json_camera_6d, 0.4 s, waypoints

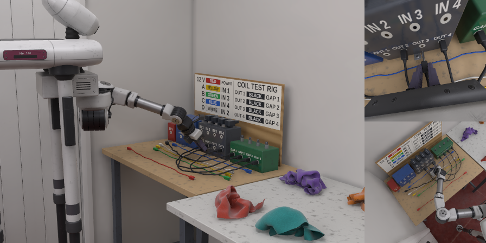R 99 126 2305, 53 69 50, 55 16 -82, 15. Base. Camera 617, 0 -98 -19
{"arm": {"position": [0.099, 0.126, 2.305], "rotation": [0.642, -0.709, 0.294, 0.555, 0.164, -0.816], "gripper": 0.015}, "base": [0.000, 0.000, 0.000]}

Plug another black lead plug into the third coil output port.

{"arm": {"position": [0.106, 0.125, 2.308], "rotation": [0.641, -0.708, 0.298, 0.556, 0.159, -0.816], "gripper": 0.000}, "base": [0.000, 0.000, 0.000]}
